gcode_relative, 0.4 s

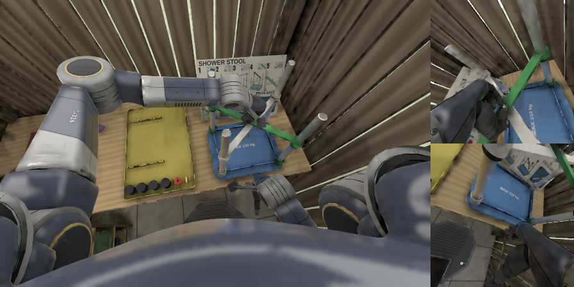R 167 -169 926, -40 2 -92, 88 -26 -39, 96, tips 15 -12 123, 21 106 124, 4 106 125, -13 107 122, -28 104 102. L 428 -183 1040, 0 0 -100, -50 87 0, 2, tips 17 -33 107, 18 -58 108, 7 -43 68, -10 -41 60, -22 -41 54. Base. Head -6 64. Camera 93 -8 1565, 44 -5 -90, -11 -99 0

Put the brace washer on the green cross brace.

T2 G91 G1 X0.0 Y0.0 Z0.0 A0.0 B0.0 C0.0 S7.1
T2 M100 (thumb) -0.2 6.9 1.5
T2 M100 (index) -0.5 -6.9 1.2
